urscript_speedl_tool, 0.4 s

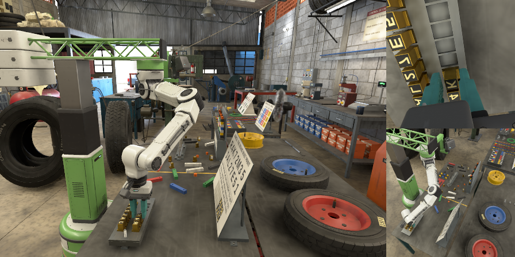R -194 518 740, 0 100 0, 100 0 -5, 26. Base. Camera 588, 0 25 97, 100 -1 0

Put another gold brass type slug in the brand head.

speedl(in_tool([0.001, 0.001, -0.022, 0.00, 0.00, -0.01]), a=5)
rq_move(183)
set_base([0.000, 0.000, 0.000])
